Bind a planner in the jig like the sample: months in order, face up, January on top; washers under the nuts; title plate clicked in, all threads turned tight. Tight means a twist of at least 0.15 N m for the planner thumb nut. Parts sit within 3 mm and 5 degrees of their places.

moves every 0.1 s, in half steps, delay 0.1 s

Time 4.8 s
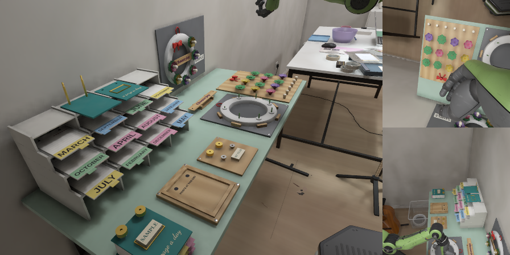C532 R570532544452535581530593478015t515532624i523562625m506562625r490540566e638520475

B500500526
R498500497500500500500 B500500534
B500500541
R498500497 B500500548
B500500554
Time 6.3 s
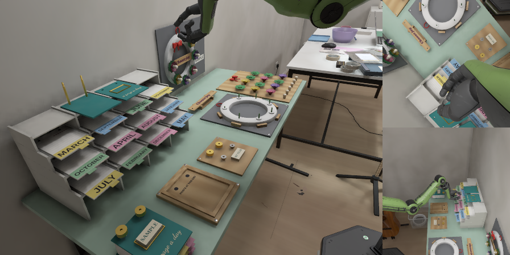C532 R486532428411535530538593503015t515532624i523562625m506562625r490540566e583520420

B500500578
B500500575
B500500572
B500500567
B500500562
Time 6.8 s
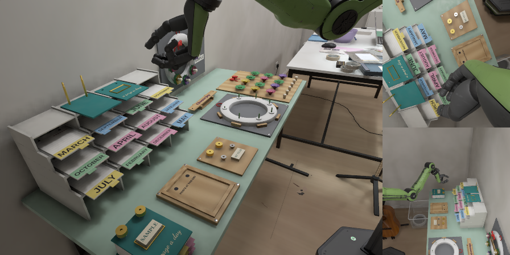C532 R479532365406535502535593514015t515532624i523562625m506562625r490540566e574520389

B500500556
R499498503 B500500549
R499500503500500500500 B500500542
B500500536
R500500500 B500500528
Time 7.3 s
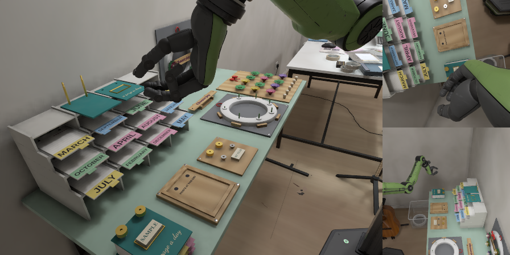C532 R483532331407535486532593520015t515532624i523562625m506562625r490540566e573520369

B500500520
B500500511
R499498503 B501500502
B507500489
B516500474
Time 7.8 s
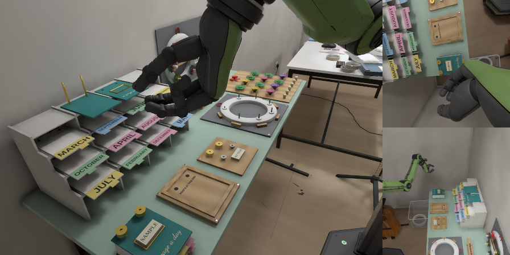C532 R484532327408535484531593521015t515532624i523562625m506562625r490540566e572520365

R497504499500502500500 B525499458
R493506497 B532498445
R493504500 B538498437
B542498433
B543497431
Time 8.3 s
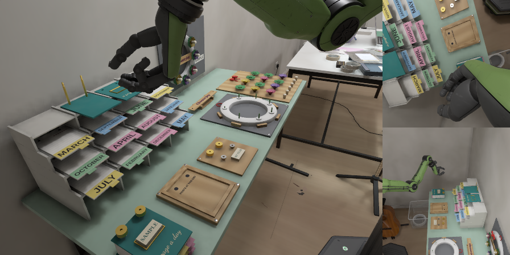C532 R465532357406535505535593513015t515532624i523562625m506562625r490540566e560520376

B541497432
B537498441
B531498452
R504498499 B523499463
B513499478
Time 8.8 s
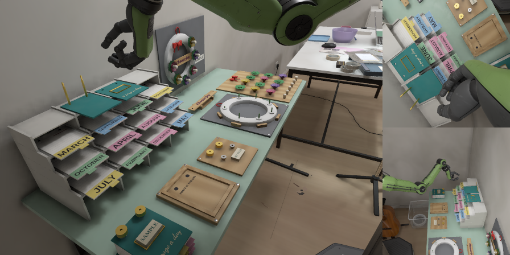C532 R452533391410535524537593506015t515532624i523562625m506562625r490540566e550520389

R506496498
R505496497
hold
hold
R497502499500500500500
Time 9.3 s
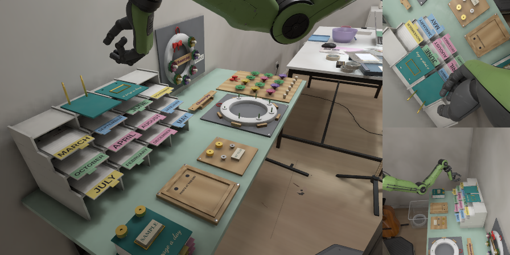C532 R453532392410535525537593505015t515532624i523562625m506562625r490540566e550520390

hold
hold
R503498501
hold
hold
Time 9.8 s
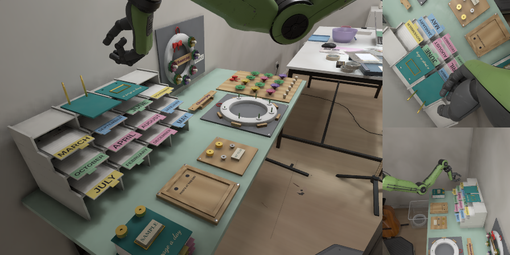C532 R453532393410535525537593505015t515532624i523562625m506562625r490540566e550520390

R500502500
R500510500e500510500
R500522500e500524500
R500536500e500536500
R499546498e502542499
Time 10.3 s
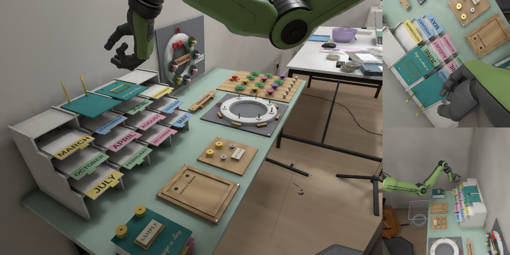C532 R453537393410535525537593505015t515532624i523562625m506562625r490540566e550525390

R499552498e503546501
R500546500e503544501
R502540499e500540500
R502536499e500538500
R500538500e500540500
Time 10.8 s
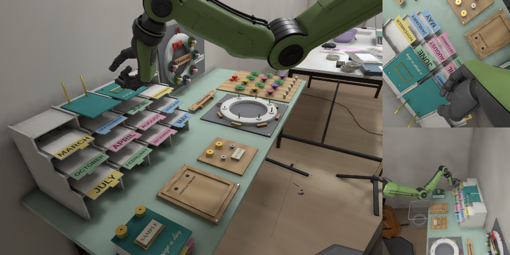C532 R453550393410535525537593505015t515532624i523562625m506562625r490540566e550536390

R500542500e500542500
R500542500e500542500
R500538500e500540500
R500536500e500540500
R500534500e498540501
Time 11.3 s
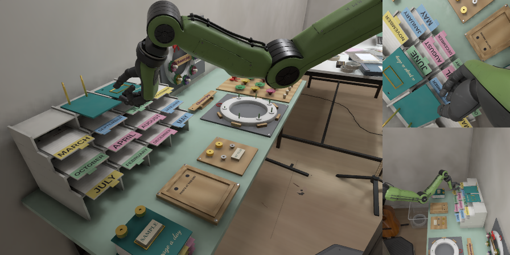C532 R453561393410535525537593505015t515532624i523562625m506562625r490540566e550548390

R500526500e497536499
R500514500
hold
hold
hold
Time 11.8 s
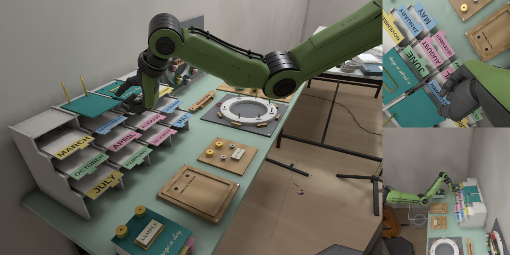C532 R453564393410535525537593505015t515532624i523562625m506562625r490540566e550552390

hold
R481516518505494497500
R461530536510488493500
R453540531507490496500
R452544515499494498500
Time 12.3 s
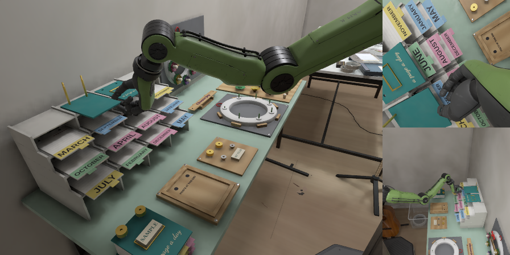C532 R446570398409537521540591511015t515532624i523562625m506562625r490540566e547548390

R457528504496496501500
R462510501495498503500
R469500501493500504500
R477500501495502503500
R488500501497502502500
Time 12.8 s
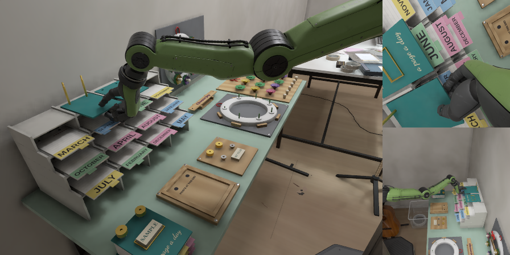C532 R436574399408536519537592507015t515532624i523562625m506562625r490540566e542538387

hold
R499500498500500500500
hold
hold
Rt500504500i500496500m500496500
Rt500505500i500495500m500495500
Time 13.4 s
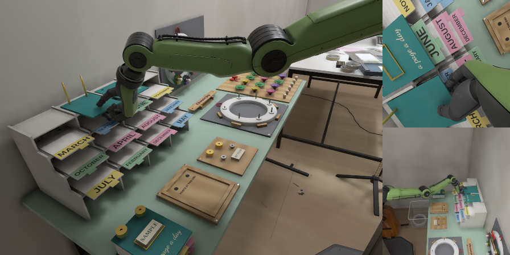C532 R436574399408535519537593506015t515532624i523562625m506562625r490540566e541537387

Rt500505500i500495500m500495500
Rt500505500i500494500m500494500
Rt500505500i500494500m500495500
Rt500499500m500494500
Rt501513495i499493497m500495497
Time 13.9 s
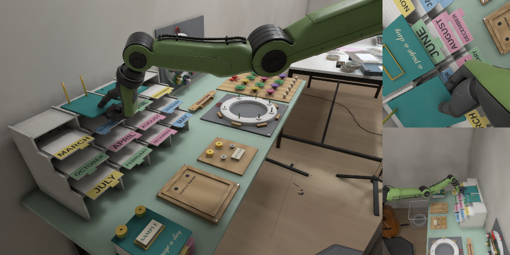C532 R436574399408535519537593506003t515536625i524556626m506554626r490540566e541537387

Rt505536481i496482491m499485490r500500497
Rt509553461i493474484m498478483
Rt510554456i491471482m498475481
R503498501t509554456m498474481r500500497
R508482497504498502500t509552458i491470482
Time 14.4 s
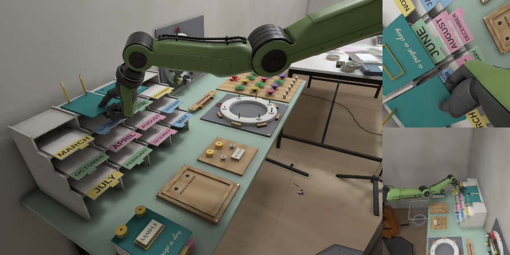C532 R436574399408535519537593506000t516540623i525554625m506552624r490540563e541537387

R518466491508496504500i492469481r500500497
R544466476507496500500r500501497
R569472459506498494500
R586476445502500496500m498475482r500501497
R596474438499500503500
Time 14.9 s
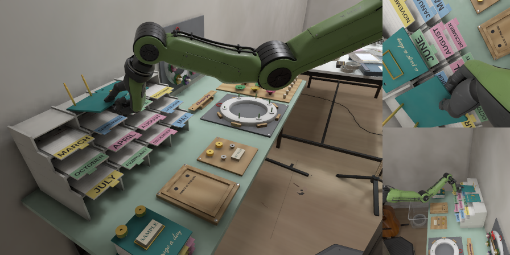C532 R447567392408535518537592512000t516540623i523554625m506551624r490541559e549552389

R603476434495498503500
R603482431493496500500r500501499
R603504434492496498500
R599532443491496497500
R587568457491498497500
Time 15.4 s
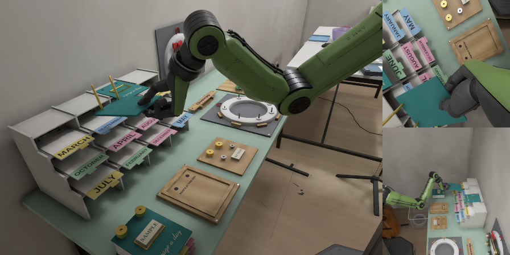C532 R478566373408536512537593507000t516540623i523554625m506551624r490542556e563568387

R572596471489500495500
R568606479491502494500
R570604482490502492500
R575600483490502492500
R580594487490504492500
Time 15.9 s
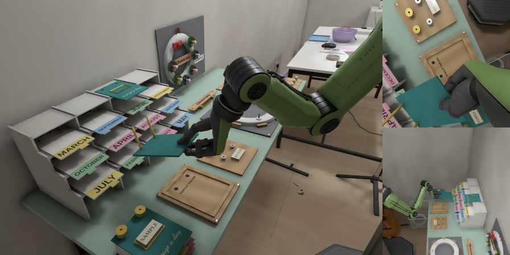C532 R498594367410542510542591498000t516540623i523554625m506551624r490542556e585583389

R574578492491504494500i492469480m498476483r500501499
R559558494492502496500
R534532497495502496500
hold
hold
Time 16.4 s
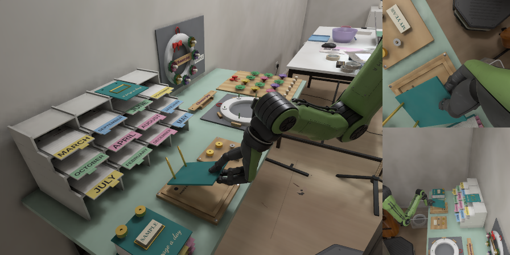C532 R511607365412546510546588491000t516539623i524553625m506551624r490543556e599587391

hold
R492512503503504493500
R484526506504508488500
R485524503502508489500
R494518502501504494500
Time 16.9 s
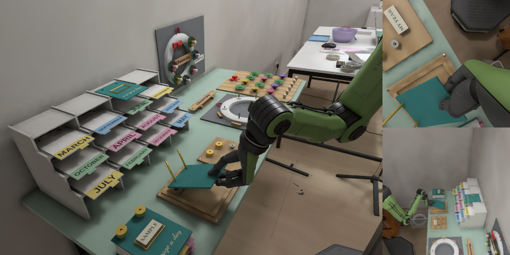C532 R508611366415552514551586491000t516539623i524553625m506551624r490543556e595587389

R500514500
R503512501500500500500
R504514499499500498500
R505520497
R507522496499500498500
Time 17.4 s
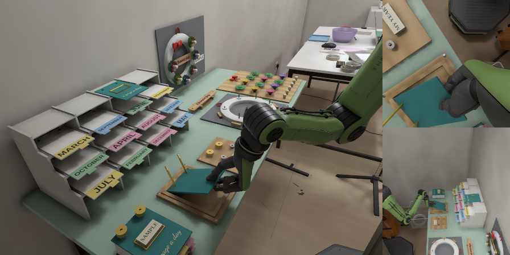C532 R509616366417553514553585490000t516539623i524553625m506551624r490543556e596587388

R507522496
R505514497499500498500
hold
hold
hold
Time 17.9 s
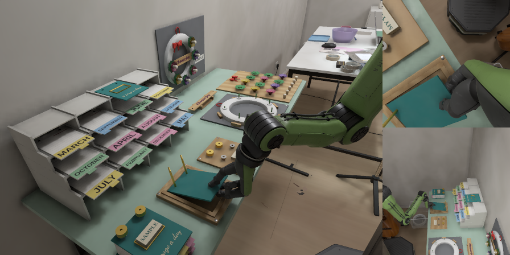C532 R510619365417554514553584490000t516540623i524553625m506552625r490543556e598587388

hold
hold
R501502497
hold
R501500497
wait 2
Rt503531484i496483492m499486492
Rt499500500i500499500m500499500
Rt500498500i501501500m500501500
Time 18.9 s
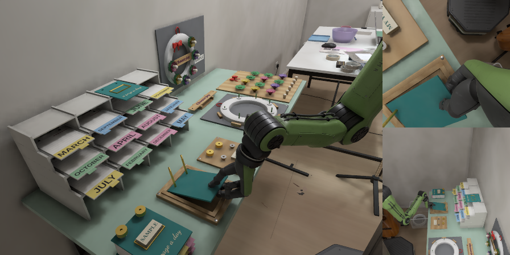C532 R510619365417554514553584490000t515539623i518554625m506553625r490543556e598587388

Rt501497500i506502500m500502500
Rt500497499i502503499m500503499
Rt500494500i501507499m500508499r500499502
Ri501507500r500499505
Rt500497501i500505500m500505500r500499505
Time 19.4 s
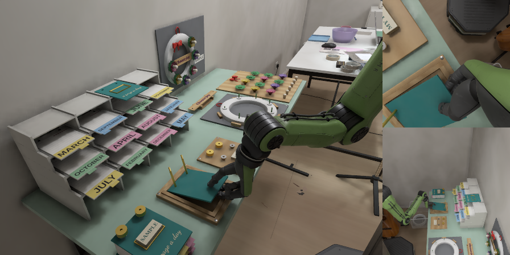C532 R510619365417554514553584489013t516532623i524561625m506560624r490542557e597587388

R510500493499500498500i500501501r500499505
R526502485497498495500m501503502r500499505
R537504480497498495500r500499505
R540506478494498494500m501504502r500499504
R533506481495498496500m500501500
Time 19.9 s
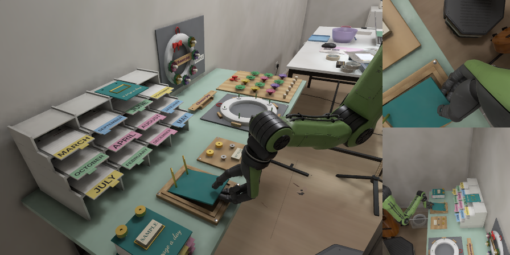C532 R517620361419558511557581487016t516532624i524563626m507563626r490541565e602589386

Rm500500499
Rm500499499
hold
hold
hold
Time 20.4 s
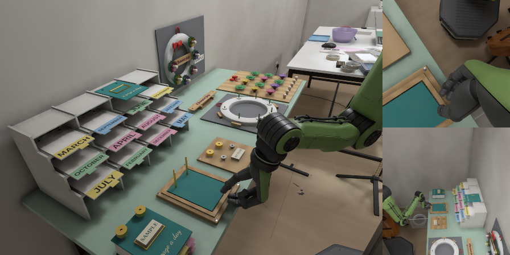C532 R519620360420559510557581487016t516532624i524562626m507563625r490540566e604589385

R500468500
R496440505503502501500
R471442532507512503500
R442456560510522508500
R425462579512528511500
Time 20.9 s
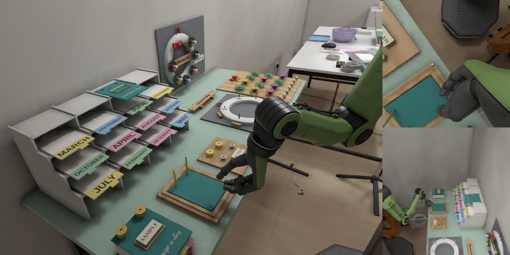C532 R510607369419554522552584486016t516532624i524562626m507562625r490540566e595587388

R423464587513530513500
R424464592513530513500
R426468590511528512500
R425478593511528512500
R428492591508524512500
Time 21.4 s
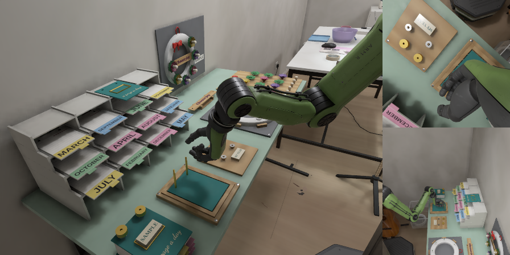C532 R491599393423543547539590483016t516532624i524562626m507562625r490540566e578577399

R443510569506514508500
R461528545502506503500
R474534527501502502500
R479534516
R475524517500500500500
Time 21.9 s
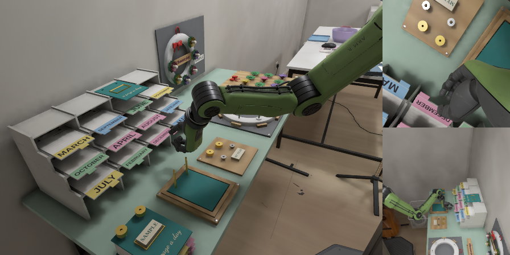C532 R480606405425538554534592482016t516532624i524562626m507562625r490540566e573573402

R469514518
R467508519
R472502519501500502500
R483498511
R495500503
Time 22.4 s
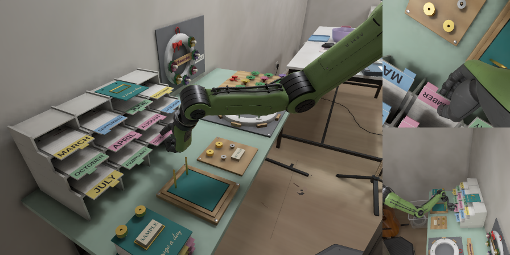C532 R473608411425538555534593483016t516532624i524562626m507562625r490540566e568569401

hold
hold
Rt499503500i500495499m500496500
Rt499504500i500494499m500495500
Ri500494500
Rt500504500i499496500m500495500
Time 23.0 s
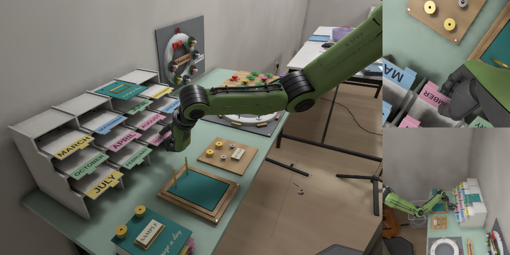C532 R473608411425537555534593483007t515535624i524557625m507558625r490540566e568569401

Rt500504500i499496500m500495500
Ri500495500m500495500
Ri500499500m499495500
Rt503522490i498490495m499490494r500500498
Rt507543474i495479489m498481487r500500497
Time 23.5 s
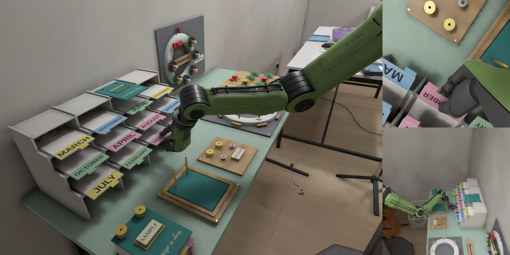C532 R473608411425537555534593483000t515539624i524554625m507553625r490540565e568569401

Rt511553456i493471482m497474479
R502496499t510550459r500500497
R505478497501500502500t510549460i494469481m497472479r500500497
R510460493502500506500
R521460488502500506500r500501497
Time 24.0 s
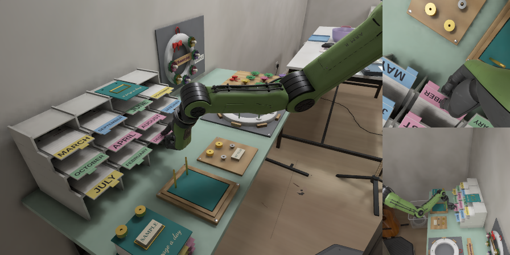C532 R474603410425536555532593483000t515542622i523554625m506553625r490540561e569570402

R531470482501500504500
R539484479499500503500
R544494476498500501500r500501497
R557496467497500499500
R572492457494500499500
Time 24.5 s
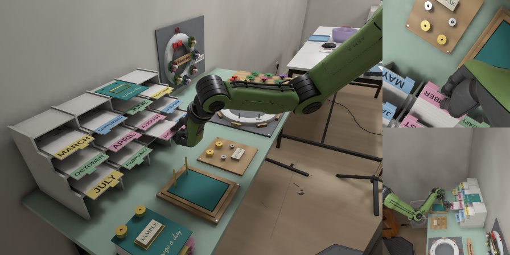C532 R486599403424535554530594482000t515541622i523554625m506553625r490542557e577575405

R585478455492502498500
R592464458492506498500
R581464470493508500500
R562472485494510499500
R534486497
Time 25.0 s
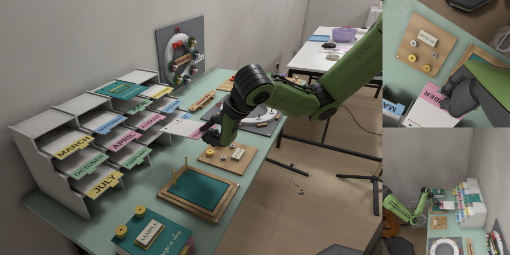C532 R508591393427540556530592474000t515541622i523554625m506553625r490542556e586580406

Rt509549461r500501499
hold
hold
R500498500
hold
B500500505
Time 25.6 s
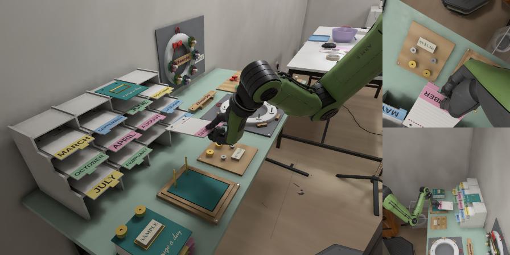C532 R509591393427540556530592474000t515541622i523553625m506553625r490543556e587580406

B500500518
R499500498 B500500536
B500500551
R499500496 B500500558
B501500558
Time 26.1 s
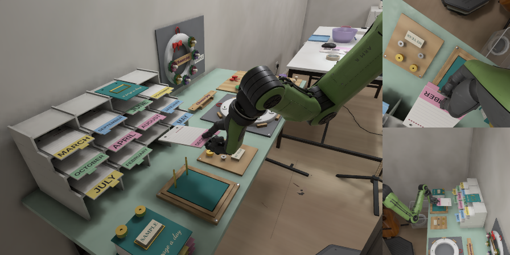C532 R504591376421540547533592477000t515541622i523553625m506553625r490543556e579580395

B501500551
B501500537
B501500518
R502498503
hold
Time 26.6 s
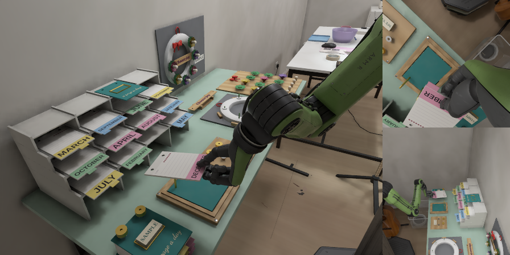C532 R502591354415540536536592482000t515541622i523553625m506553625r490543556e575580386

hold
hold
hold
R518508519498512501500
R536514539497526502500
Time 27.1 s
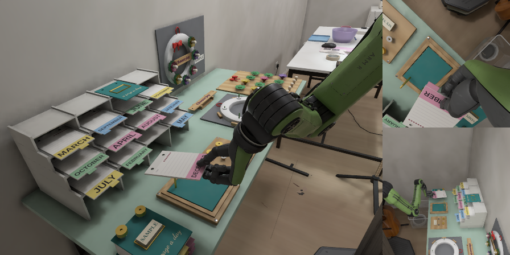C532 R503591355416540537535592481000t515541622i523553625m506553625r490543556e575580388

R539514544497528502500
R533510535498522504500t509548462i493470481m497472478
R518506519499512503500
R505502504500504500500
R500500500
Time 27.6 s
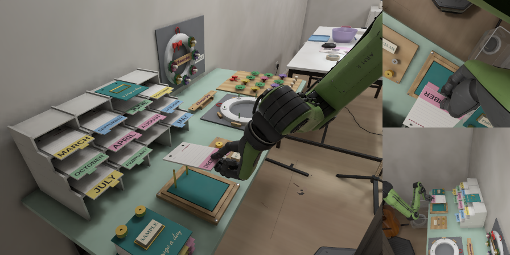C532 R511594364423539551529592473000t515541623i523553625m506553624r490543556e579580394

hold
hold
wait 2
R498498501
hold
hold
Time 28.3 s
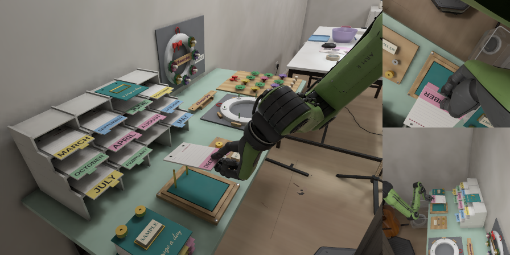C532 R511594364423539551529592474000t515541623i523553625m506553624r490543556e579580394

R501500502500500500500
hold
R502512499502502496500
R503534498502504489500
R503542498503504486500
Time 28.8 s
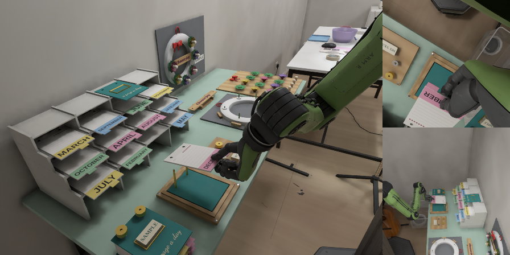C532 R511598365426542553533591474000t515541623i523553625m506553624r490543556e579580393

R502534499504502488500
R500526500503500491500
R500524500501500494500
R499532498499500496500
R500546500499500496500
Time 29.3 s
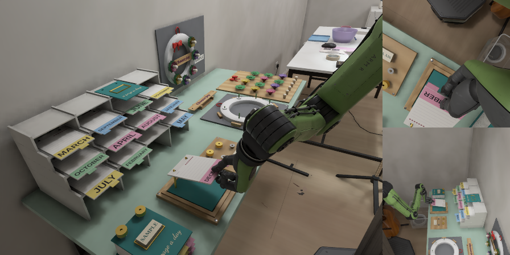C532 R511607365430546554540588475000t515541623i523553625m506553624r490543556e580582390

R500554500498500497500
R502554499498500497500
R502540499
R502518499
R501504497500500500500
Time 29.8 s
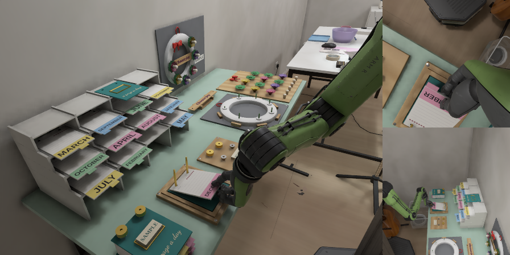C532 R511618365431549553542587474000t515541623i523553625m506553624r490543556e583583390

R501500497
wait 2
Rt509548463
hold
R501500497
hold
R501500497500500500500
hold
Rt506540476i494476487m498478485
Rt501515495i498491497m499492496
Rt500499500i500501500m500501500
Rt500499500i500503500m500502500
Rt500498499i500504500m500503500
